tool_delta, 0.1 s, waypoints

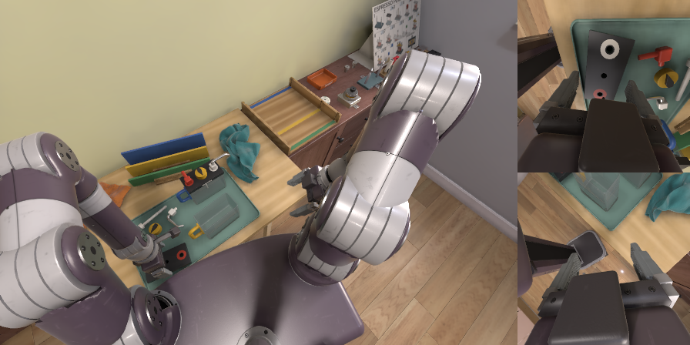R 108 626 296, -57 82 -1, -1 0 100, 94. L -313 777 144, 0 100 0, -44 0 90, 87. Base. Camera 1756, 0 85 53, 100 0 0

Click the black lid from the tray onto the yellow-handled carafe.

R500499501 L500502523500500501500 B500500500
